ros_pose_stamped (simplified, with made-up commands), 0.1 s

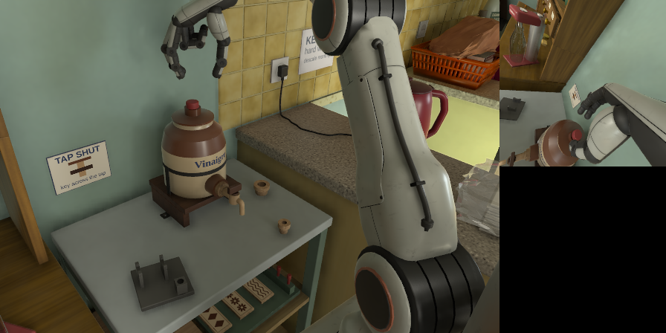R 721 -84 417, 0 0 -100, 56 83 1, 63, tips 21 24 176, 34 108 178, 8 108 178, -14 57 93, -30 55 84. Base. Camera -72 364 699, 68 -52 -52, -59 -80 4
pose: {position: {x: 0.7208, y: -0.0845, z: 0.4170}, orientation: {x: 0.291, y: 0.957, z: 0.003, w: 0.002}}
gripper: {position: 0.0628}
thumb: {thumb_x: 0.0207, thumb_y: 0.0240, thumb_z: 0.1765}
index: {index_x: 0.0342, index_y: 0.1080, index_z: 0.1782}
middle: {middle_x: 0.0084, middle_y: 0.1082, middle_z: 0.1778}
ring: {ring_x: -0.0140, ring_y: 0.0569, ring_z: 0.0935}
little: {little_x: -0.0301, little_y: 0.0554, little_z: 0.0842}
base: {forward: 0.0000, left: 0.0000, turn_left: 0.000}

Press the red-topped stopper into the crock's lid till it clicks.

finished: true
